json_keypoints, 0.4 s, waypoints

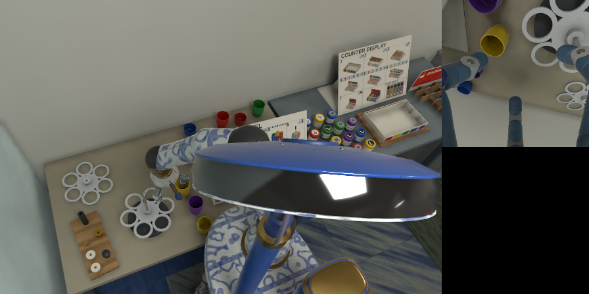R 376 221 196, 20 -13 -97, 35 94 -6, 80, tips 0 -43 146, 51 29 146, -37 21 147. Base. Camera -230 369 1298, 51 -28 -82, -39 -92 7
{"arm": {"points": [351.3, 237.5, 312.7, 358.4, 174.3, 199.1, 393.2, 268.4, 193.4], "thumb": [0.0, -42.9, 146.4], "index": [51.0, 29.4, 146.4], "middle": [-37.2, 21.3, 146.5]}, "base": [0.0, 0.0, 0.000]}

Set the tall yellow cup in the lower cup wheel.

{"arm": {"points": [416.0, 158.9, 233.1, 393.3, 116.8, 113.0, 443.2, 199.0, 113.2], "thumb": [0.0, -42.8, 146.9], "index": [43.6, 24.6, 146.4], "middle": [-36.7, 21.4, 147.0]}}
